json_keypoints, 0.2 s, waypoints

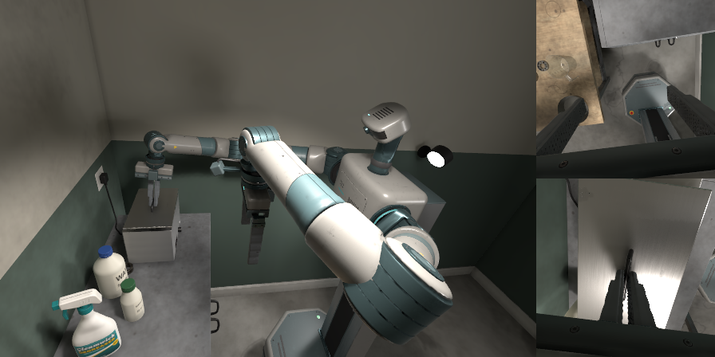R 818 -257 233, 11 9 -99, -99 0 -11, 7. L 499 180 438, 0 0 -100, 0 -100 0, 128. Camera 601 663 906, -22 -83 -50, -97 19 12
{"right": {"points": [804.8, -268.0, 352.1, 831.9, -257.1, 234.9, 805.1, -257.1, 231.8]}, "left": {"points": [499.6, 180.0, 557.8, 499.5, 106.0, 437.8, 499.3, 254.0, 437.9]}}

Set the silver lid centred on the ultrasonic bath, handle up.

{"right": {"points": [813.9, -291.6, 351.3, 838.2, -281.5, 233.8, 818.4, -281.4, 231.4]}, "left": {"points": [499.3, 180.0, 557.9, 499.3, 106.0, 437.9, 499.1, 254.0, 437.9]}}
